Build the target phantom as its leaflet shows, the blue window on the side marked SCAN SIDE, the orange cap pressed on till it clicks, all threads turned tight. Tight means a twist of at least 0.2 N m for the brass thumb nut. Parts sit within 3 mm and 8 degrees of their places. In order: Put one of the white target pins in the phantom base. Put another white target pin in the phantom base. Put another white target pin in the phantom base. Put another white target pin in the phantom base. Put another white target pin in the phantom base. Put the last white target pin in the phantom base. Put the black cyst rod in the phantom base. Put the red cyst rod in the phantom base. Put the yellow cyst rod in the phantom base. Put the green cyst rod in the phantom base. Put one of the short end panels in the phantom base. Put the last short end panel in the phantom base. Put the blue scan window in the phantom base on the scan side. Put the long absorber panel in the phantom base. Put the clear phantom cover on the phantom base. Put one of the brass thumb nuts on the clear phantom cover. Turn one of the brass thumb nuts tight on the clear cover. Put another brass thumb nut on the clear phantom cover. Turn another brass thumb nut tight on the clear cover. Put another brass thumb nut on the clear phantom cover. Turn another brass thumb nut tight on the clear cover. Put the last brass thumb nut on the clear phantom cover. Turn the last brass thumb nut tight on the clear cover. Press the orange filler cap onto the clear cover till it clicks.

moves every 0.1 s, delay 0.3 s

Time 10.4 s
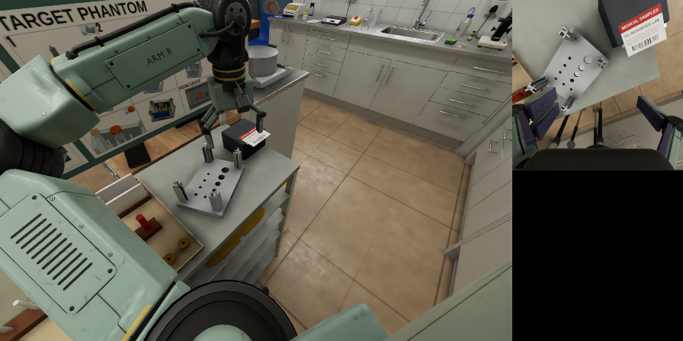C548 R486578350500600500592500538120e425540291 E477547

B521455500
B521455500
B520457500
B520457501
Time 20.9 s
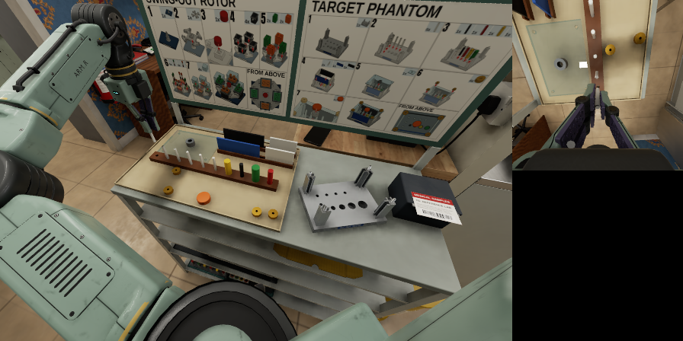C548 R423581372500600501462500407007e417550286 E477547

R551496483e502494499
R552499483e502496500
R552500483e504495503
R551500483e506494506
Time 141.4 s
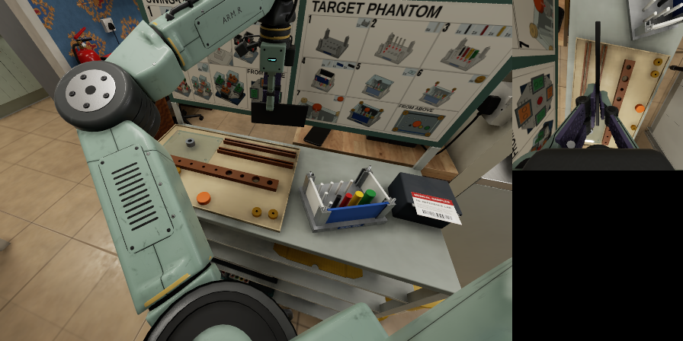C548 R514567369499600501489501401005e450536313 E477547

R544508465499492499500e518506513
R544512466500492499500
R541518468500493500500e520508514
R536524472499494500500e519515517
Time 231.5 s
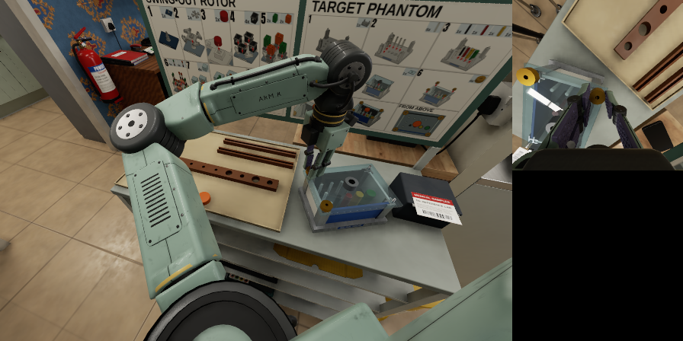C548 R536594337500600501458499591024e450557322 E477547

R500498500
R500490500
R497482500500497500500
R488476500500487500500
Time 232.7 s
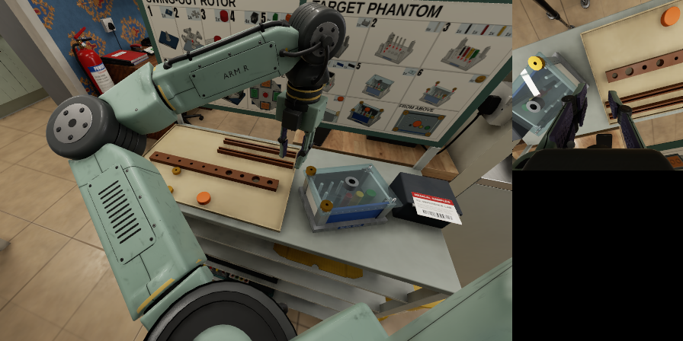C548 R519582337500600501414500551036e437548310 E477547

R461500500500459500500e479490465
R461500500500460500500e481492465
R462500500500461500500e485491466
R462500500499460500500e488490466
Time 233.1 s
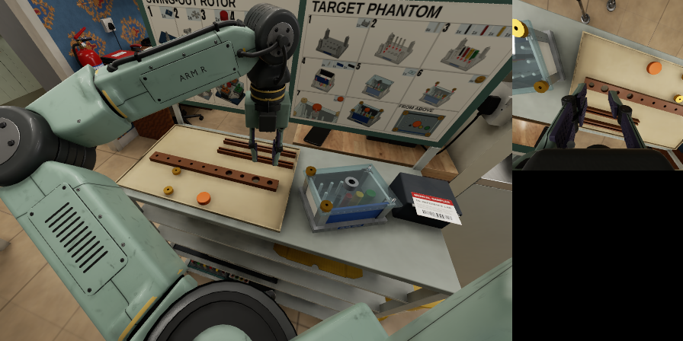C548 R500582337500600500401500485036e423543292 E477547

R462500500499460500500e490489466
R462500500500461501500e490496471
R461500500500460501500e488506477
R462500500500461500500e491503477
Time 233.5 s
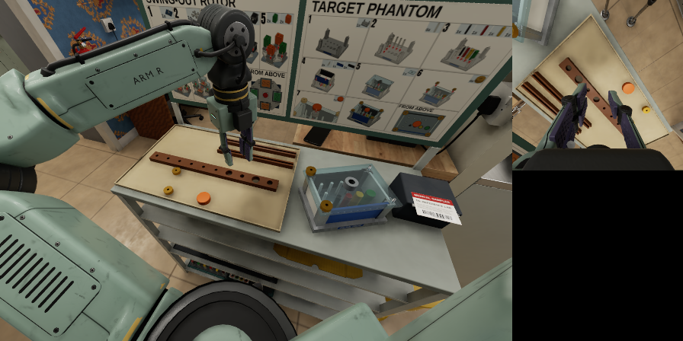C548 R484582337501600500426500433036e417539277 E477547

R463501500500461500500e495495474
R463503500500461501500
R462505500500461501500e493506481
R461509500500459500500e492509482
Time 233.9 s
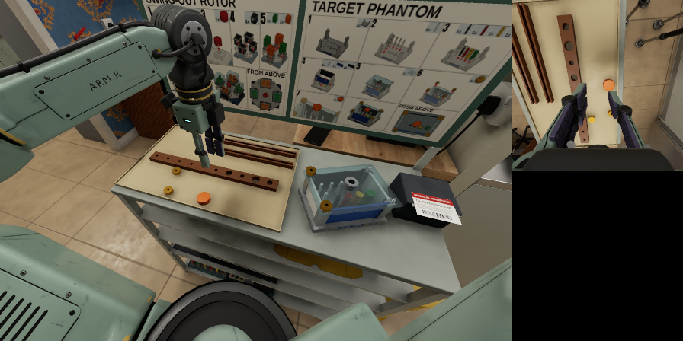C548 R467582337501600500477500403036e413540266 E477547

R461513500500459500500e495504480
R462519500500460501500
R462526500500461501500e491516486
R468537500500467500500e488525490
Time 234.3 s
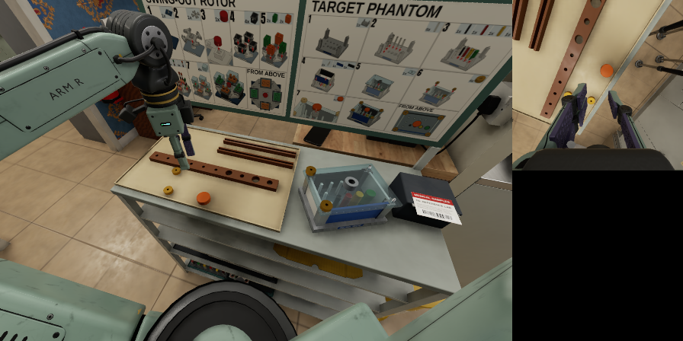C548 R451585337501600500535500406036e410541257 E477547

R476544500500475500500e491522492
R487539500500486501500e494515494
R495526500500495501500e496510497
R499516500
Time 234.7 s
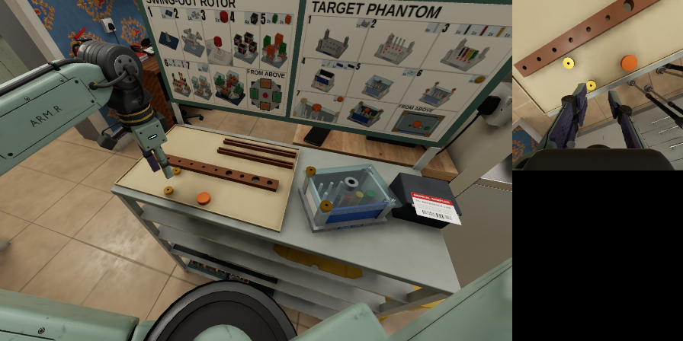C548 R437595338501600500574500433036e407547253 E477547

R500510500
R501505500501500500500
hold
hold
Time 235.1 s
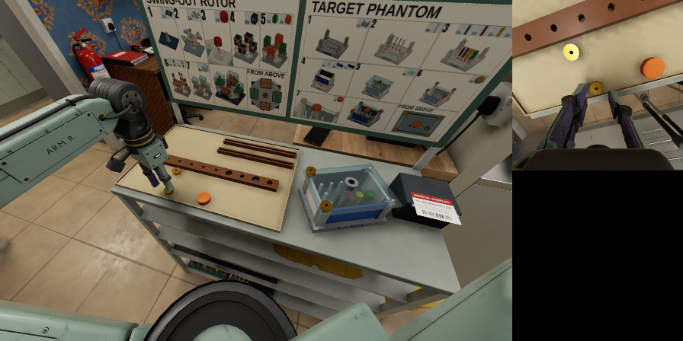C548 R434609338500600500582500443036e405553252 E477547

R500500500
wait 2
R499505501
R499510502
R499514502
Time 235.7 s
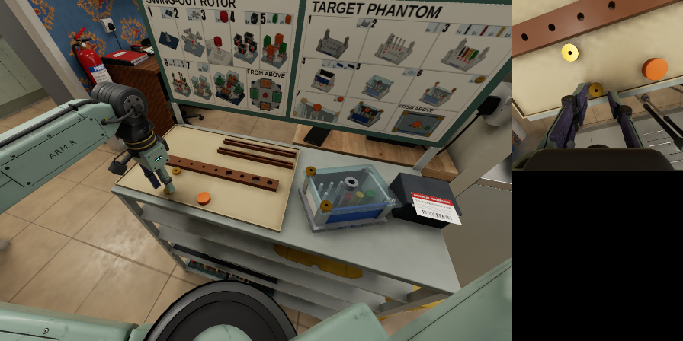C548 R434610338500600500583500444036e405553252 E477547

R500514501
R500509501
R500504500
hold
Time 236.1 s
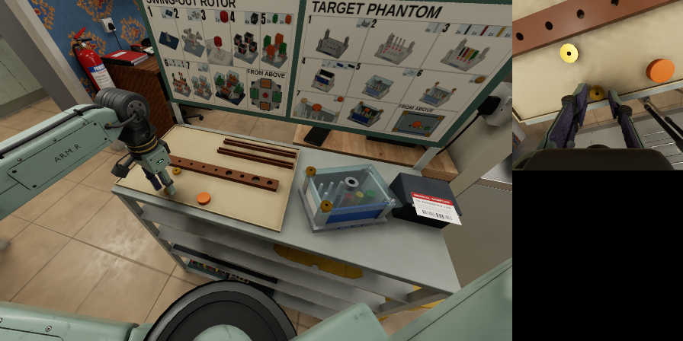C548 R433614338500600500582500443036e404556252 E477547

R500500500500500500479
hold
hold
hold
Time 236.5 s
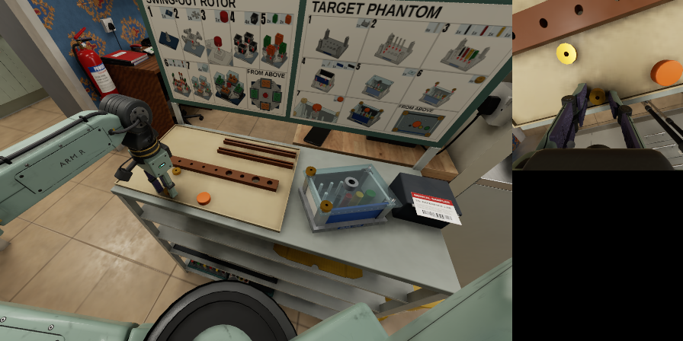C548 R434616338500600500582500443036e404557253 E477547

hold
hold
hold
hold
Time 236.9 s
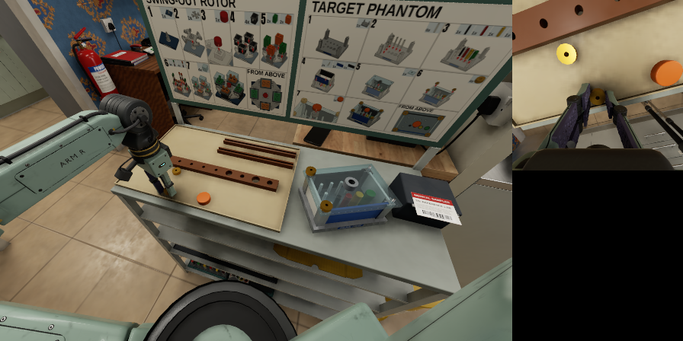C548 R434616338500600500582500443025e404557253 E477547

R500491500e502493500
R502480500500499500500e504487500
R507466500500497500500e506481502
R514456500500495500500e509475505
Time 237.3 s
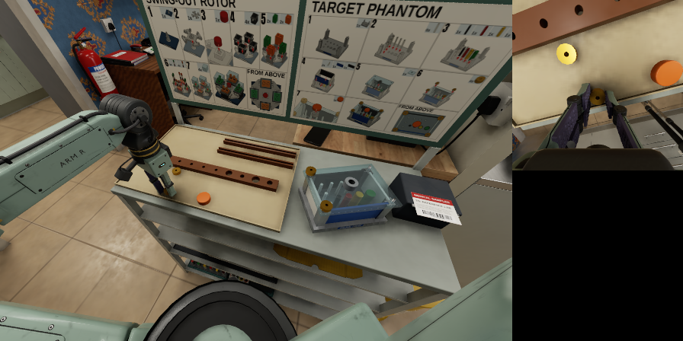C548 R434616338500600500582500443024e405555253 E477547

R524455501499492500500e510473508
R534458501499489500500e509482515
R542466502500487500500e507490521
R547473502500485499500e509488523
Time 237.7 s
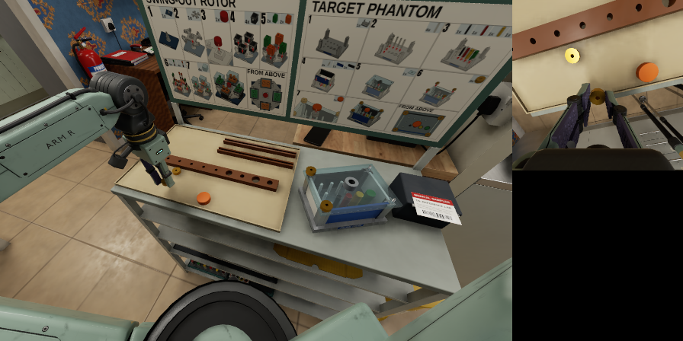C548 R438600338500600501586500448024e408546254 E477547

R550480502499484499500e509492528
R552485502500483500500e511492530
R555489502500482500500e512496534
R555493502500482499500e513500537
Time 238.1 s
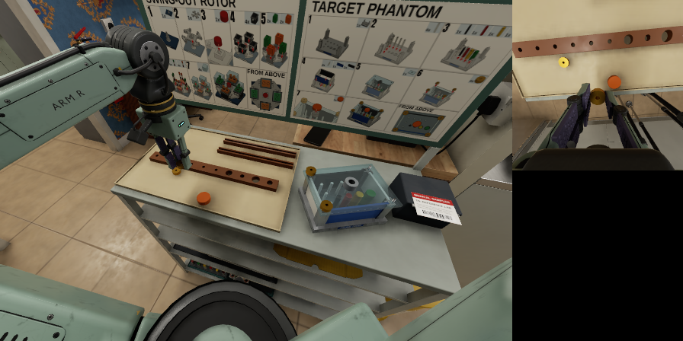C548 R456586339500600500594500467024e412541264 E477547

R554496502500482499500e516499537
R554498502500481499500e519498538
R555499502500481499500e522499540
R556500502500481499500e526503543
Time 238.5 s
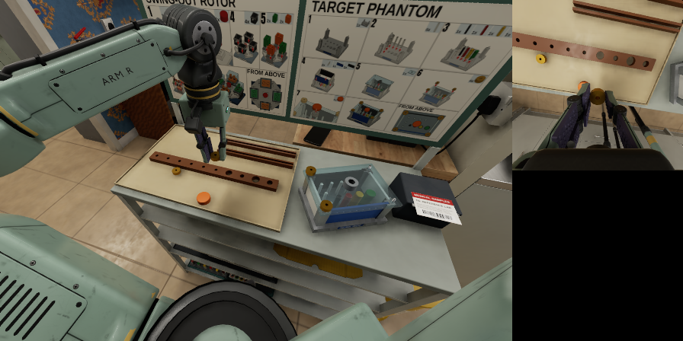C548 R477582340499600500599501489024e416539275 E477547

R556500503500482500500e529505544
R555500503501482500500e533502540
R555500502501482499500e535500536
R556500501501481499500e539500534
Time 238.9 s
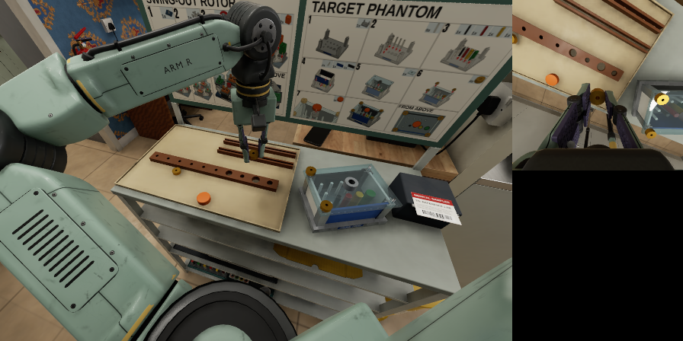C548 R503581340499600499598501520024e430539297 E477547

R556500502500481499500e542502534
R555500502500481499500e544503531
R556500502500481499500e546499525
R555501502501482500500e548503524
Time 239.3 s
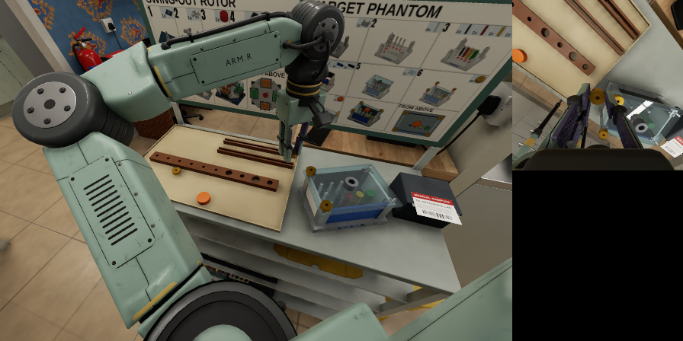C548 R524581341499600500591501543024e442539309 E477547

R556501503501482500500e550502520
R555502503501482499500
R554502502501482499500
R550502502501483499500e548506511
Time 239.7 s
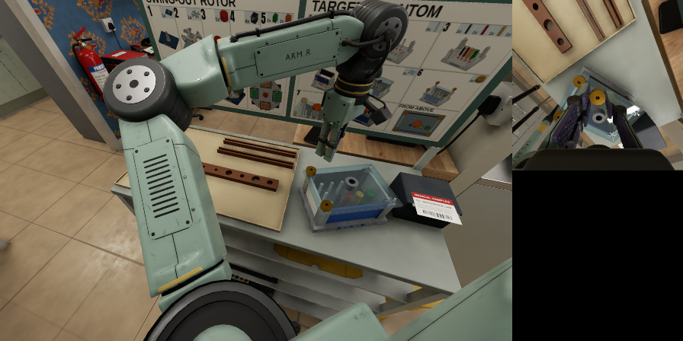C548 R548581342499600499576501565024e462539321 E477547

R539504502501487499500e537511510
R525506502500491499500
R512506501
R503507501
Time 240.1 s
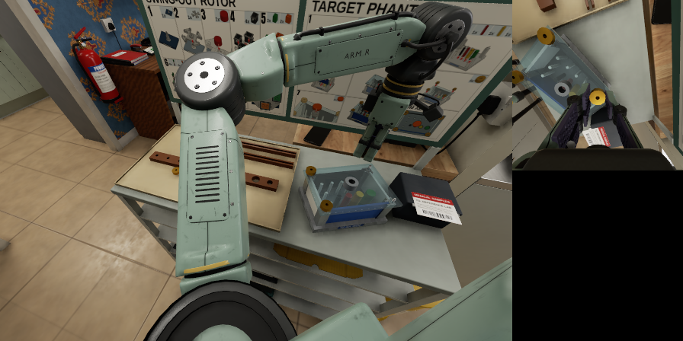C548 R571582342499600500556501583024e484540326 E477547

R499505501
R499503500
hold
hold
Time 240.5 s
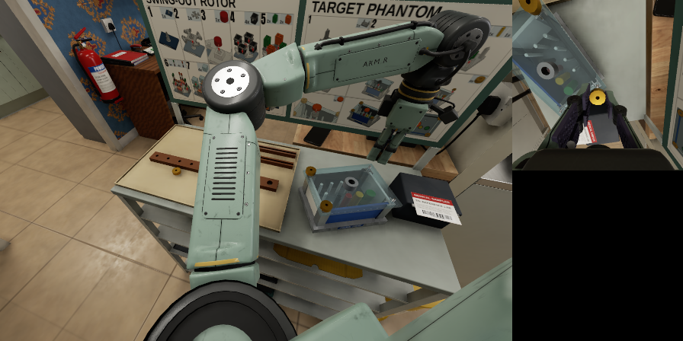C548 R578585343500600500549500587024e491542328 E477547

hold
R500506500
R500512500
R500513500
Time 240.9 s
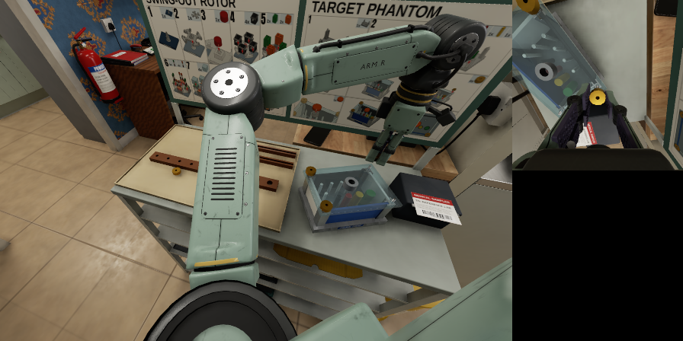C548 R578586343500600500549500587024e490543328 E477547

R500512499
R500510499
R500508500
hold
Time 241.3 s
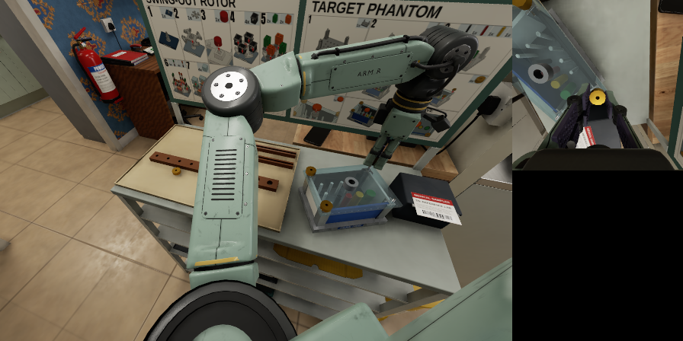C548 R578590342500600500549500587024e490545329 E477547

R500502500
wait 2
R500502500500522500500e500503501
R500502500500545500500
R500502500500555500500
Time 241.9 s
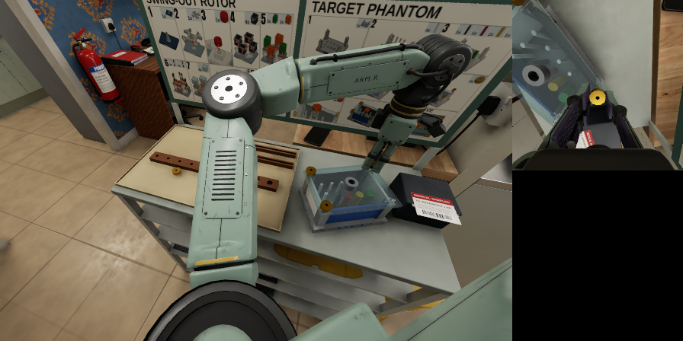C548 R578593343500600500549500587024e489546329 E477547

R500502500500557500500e502514505
R500502500500556500500
R500502500500557500500e501510503
R500502500500556500500
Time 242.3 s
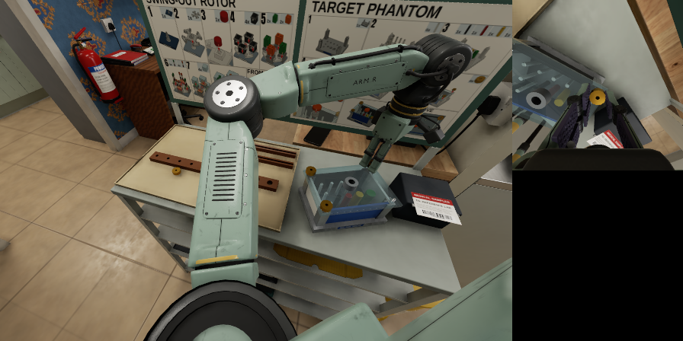C548 R578593342500600500590500543024e490551331 E477547

R500502500500557500500e500500500
R500502500500557500500e499497499
R500502500500557500500
R500502500500557500500e501502501
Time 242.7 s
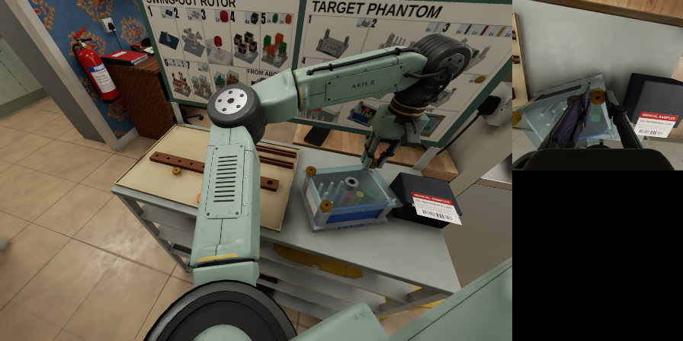C548 R578593342500600500596500473024e491554332 E477547

R500502500500556500500e499495499
R500502500500557500500
R500502500500556501500e501505501
R500502500500557500500e500496499
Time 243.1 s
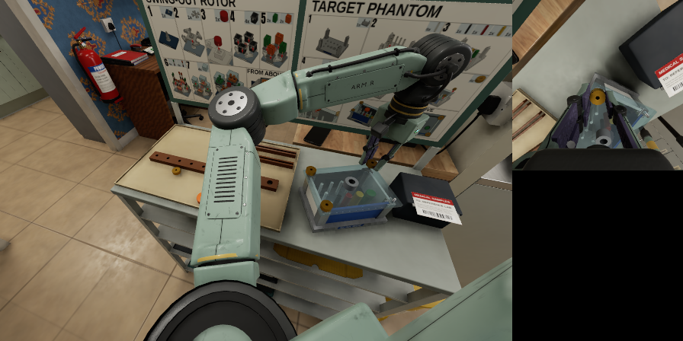C548 R578593342500600500536500407024e490553332 E477547

R500502500500557500500
R500502500500555500500e502506502
R500502500500556500500e499497499
R500502500500556500500e500496499
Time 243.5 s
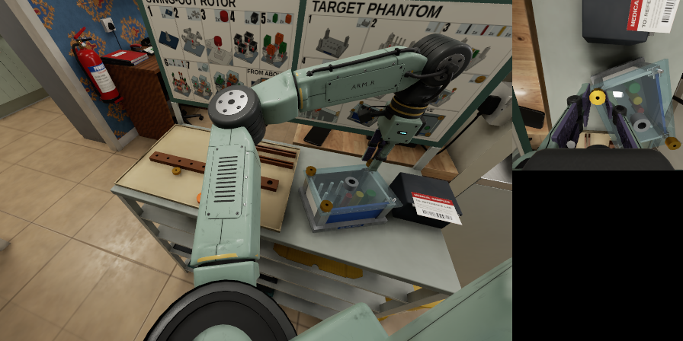C548 R578593343500600500456500410024e491554332 E477547

R500502500500556500500e501504501
R500502500500557500500e500501500
R500502500500556500500e499496499
R500502500500555500500
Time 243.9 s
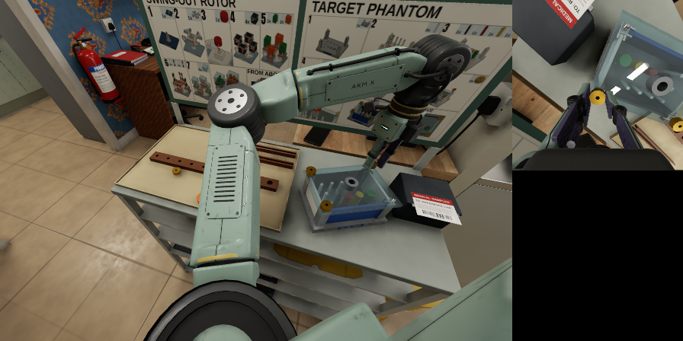C548 R578593343500600500404500470024e491554332 E477547

R500502500500557500500e502509503
R500502500500555500500e500504501
R500502500500552500500e500496499
R500502500500534500500
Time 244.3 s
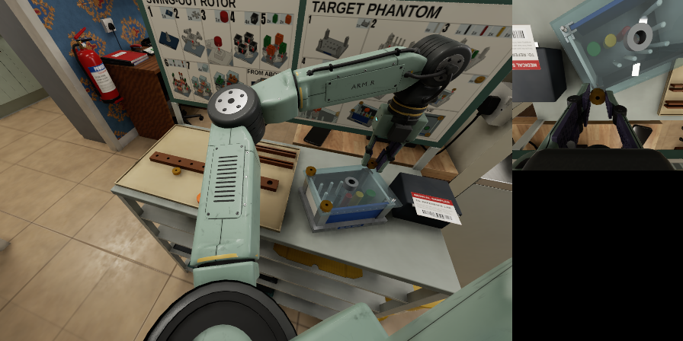C548 R578593343500600500413500550024e491555332 E477547

hold
hold
hold
R500501500500500500510
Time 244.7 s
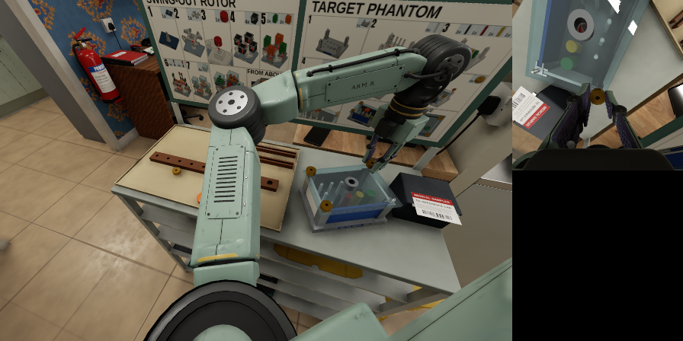C548 R578593343500600500455500589024e491554332 E477547

R500501500500497500500e500496499
R500500500500477500500e499493498
R499499500500456500500e498489497
R499499501500447500500
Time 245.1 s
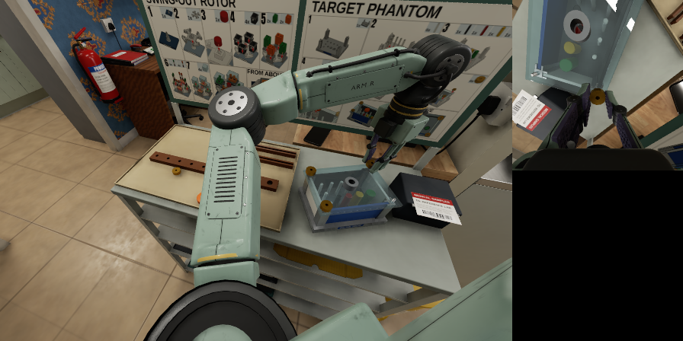C548 R578593342500600500457500590028e490554332 E477547

R500500500500444500500e498486495
R500500500500443500500
R500499500500443500500e498485494
R500500500500445500500
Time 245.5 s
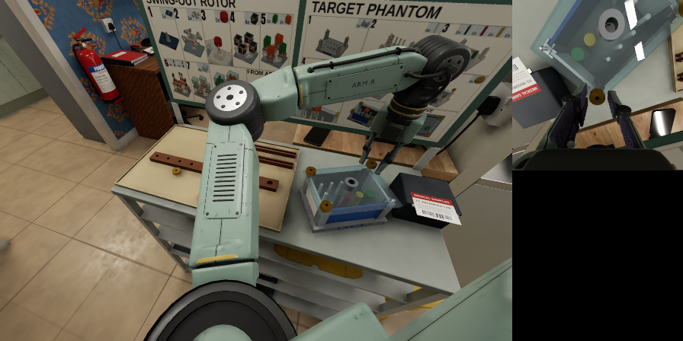C548 R577593343500600500412500548035e490549330 E477547

R500500499500444500500e499495498
R500500499500444500500
R500500500500444500500
R500500500500443500500e500502501
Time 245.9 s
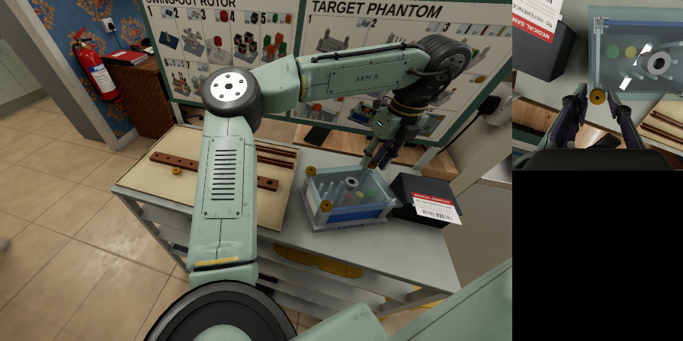C548 R577593343500600500403500476035e489545329 E477547

R500500500500444500500
R500500500500444500500e500505502
R500499500500443500500
R501500500500443500500
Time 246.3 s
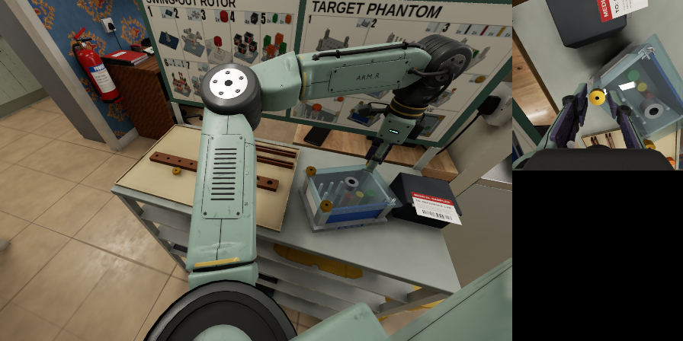C548 R577593342500600500460500408035e489544329 E477547

R501500500500443500500e500500500
R500500500500443500500
R500500500500444500500e500503501
R500500500500445500500
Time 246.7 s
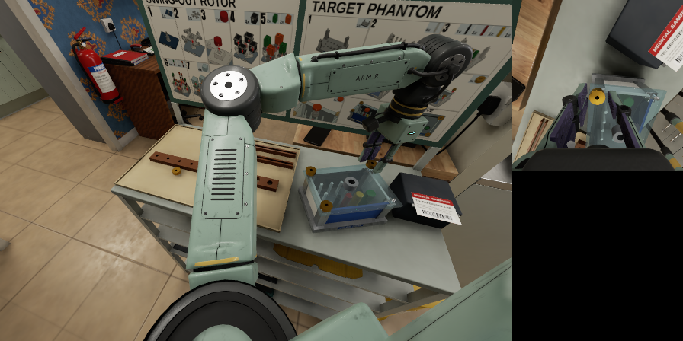C548 R578593342500600500542500409035e489544328 E477547

R500500500500443500500e500498499
R500500501500443500500e500502501
R500500501500444500500
R500500500500444500500e500503501
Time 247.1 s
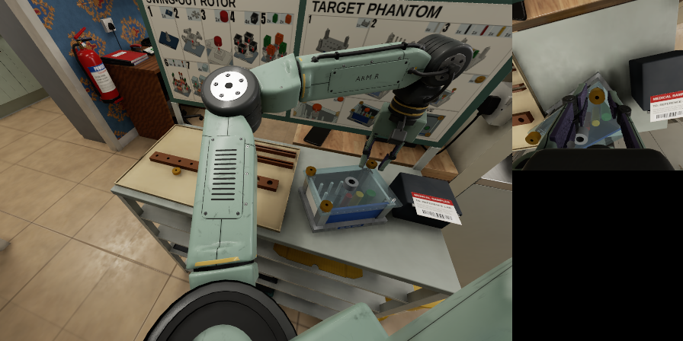C548 R578593342500600500595500470035e489544328 E477547

R500499500500443500500
R500500500500444500500
R500500501500447500481
R500501500500468500500
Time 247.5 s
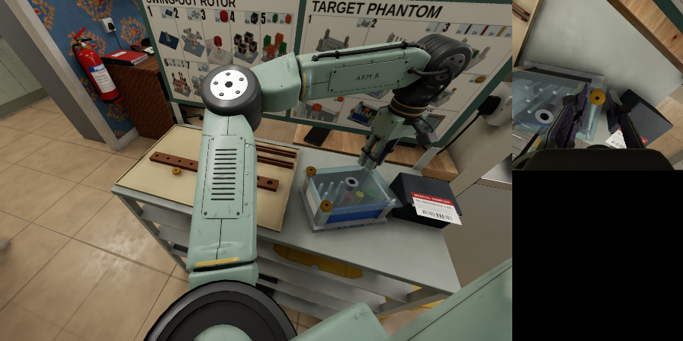C548 R578593343500600500591500541035e489544328 E477547

R499501500500492500500
R500501500500521500500e500503502
R500500500500544500500
R501500500500555500500
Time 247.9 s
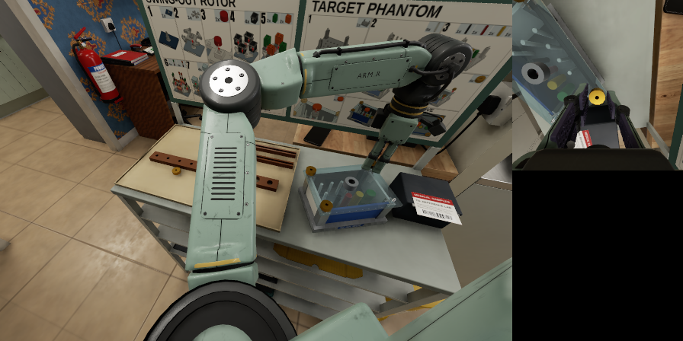C548 R578593342500600500544500590026e489542327 E477547

R501500500500556500500e502514505
R501500500500557500500
R500500499500556500500e500512504
R500500499500557500500
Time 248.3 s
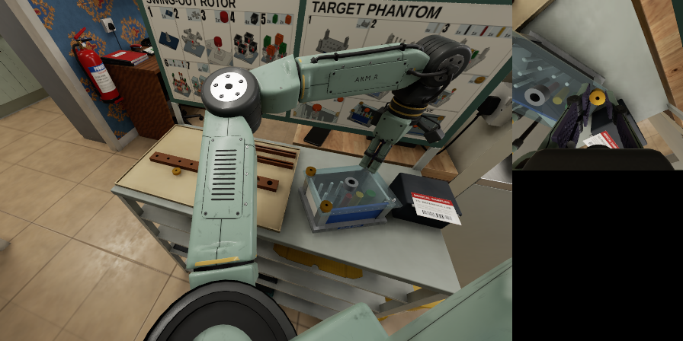C548 R578593343500600500588500547024e490547329 E477547

R500500499500557500500e502512504
R500500499500556500500
R500500499500556500500e501507502
R500500499499556500500e499496499
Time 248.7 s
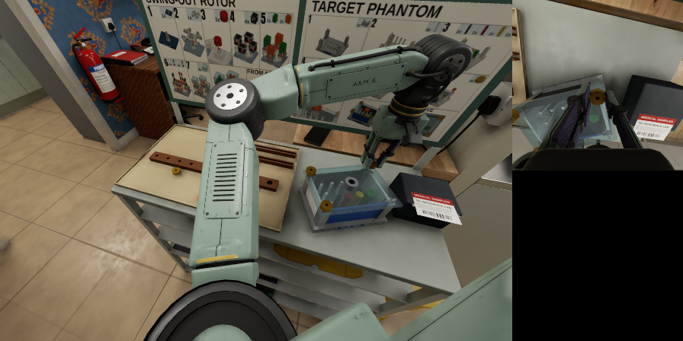C548 R578593342500600500597500477024e490551331 E477547

R500500499500556500500
R499500499500556500500e500504501
R499500499500556500500e499496499
R499500500500556501500e499497499
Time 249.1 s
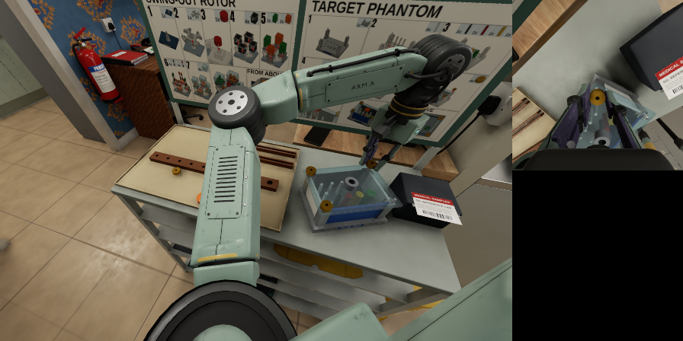C548 R578593342500600500539500408024e490554332 E477547

R499500500500557501500e501503501
R499500500500556500500e499497499
R499500500500556500500e499496499
R499500500500557501500e501504501
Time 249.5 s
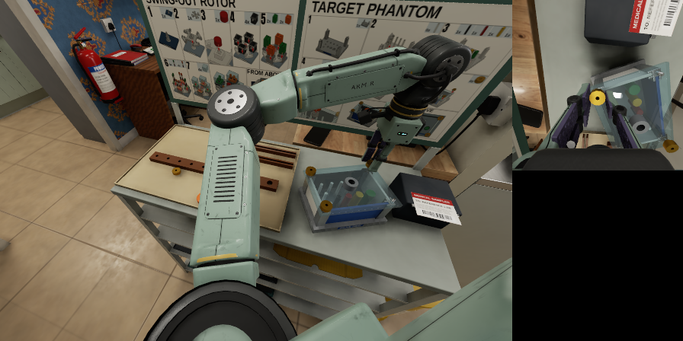C548 R578593342500600500458500409024e491554332 E477547

R499500500500556501500e500500500
R499500501500556500500e500496499
R499500501500557500500e500500500
R500500501500556500500e501503501
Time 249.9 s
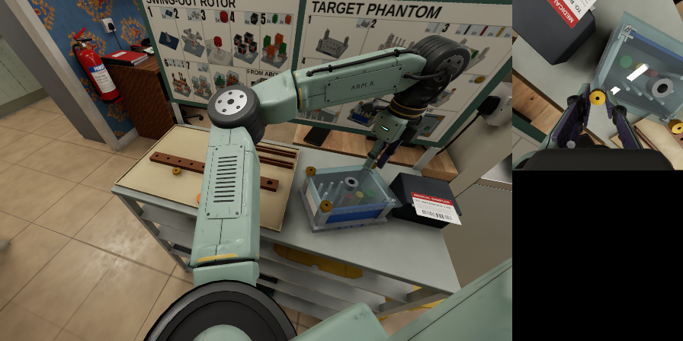C548 R577593342500600500405500469024e490554332 E477547

R500500501500556500500e500497499
R500500501500557500500e500497499
R500500501500553500500
R500500501500534500500
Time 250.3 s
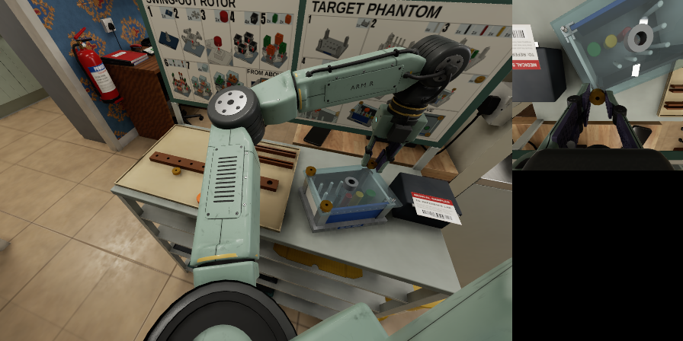C548 R577593342500600500413500549024e490554332 E477547

hold
R500500501500502500500
hold
hold
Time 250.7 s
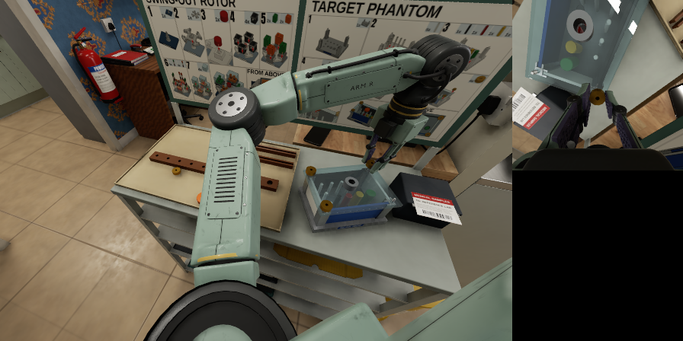C548 R577593342500600500457500590024e491555332 E477547

R500500501500499500510
R500499501500496500500
R500499500500477500500e499493498
R500500499500456500500
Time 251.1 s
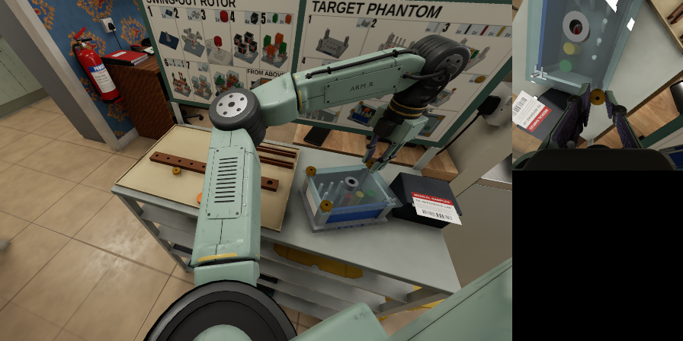C548 R577593343500600500458500591024e491555332 E477547

R500500499500445500500e498487496
R500500500500444500500
R500500500500444500500e499487496
R500500500500444500500
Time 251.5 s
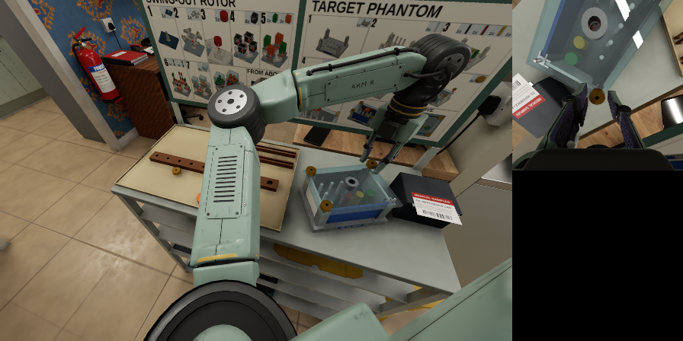C548 R577593343500600500430500572034e490553332 E477547

R500500500500444500500e498484494
R500500500500443500500
R500499499500444500500e499493497
R500500499500443500500
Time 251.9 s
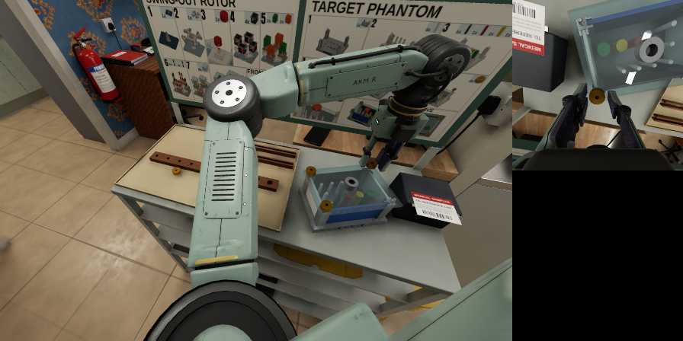C548 R577593342500600500401500487034e489546329 E477547

R500500500500443500500e500499500
R500500500500443500500e500504502
R501500500500443500500
R501500500500444500500e500501500
